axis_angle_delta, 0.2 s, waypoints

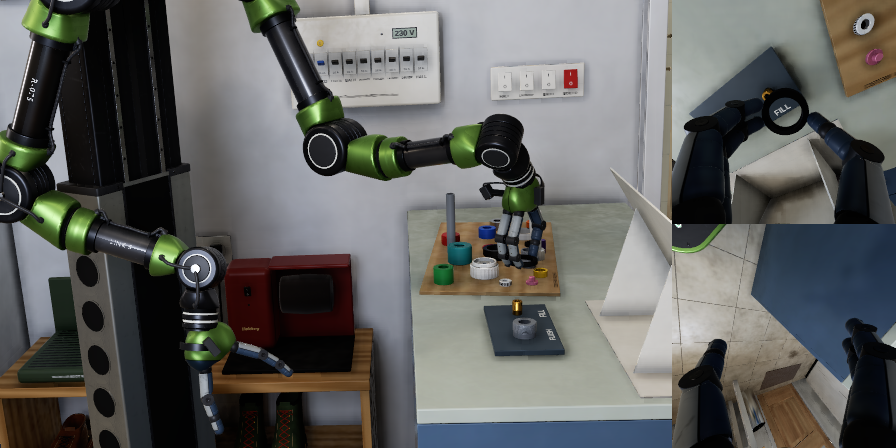R 295 -145 834, 47 28 -83, 42 76 50, 126, tips 0 -75 146, 12 74 147, -12 74 147. L 594 302 999, 0 0 -100, 16 99 0, 48, tips 0 35 145, 12 -31 147, -12 -30 147. Base. Camera 1244 -1194 1500, -56 79 -26, 82 57 -5

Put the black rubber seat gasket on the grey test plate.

right position: 0.0 0.0 0.0; thumb: 0.0 0.0 0.0; index: 0.0 0.0 0.0; middle: 0.0 0.0 0.0
left position: 4.1 -6.0 -0.2; rotation: 0.00 -0.15 -0.99 0.7; gripper: 4.6; thumb: 0.0 -0.2 0.0; index: 0.0 0.1 0.0; middle: 0.0 0.2 0.0
base: 0.0 0.0 0.0
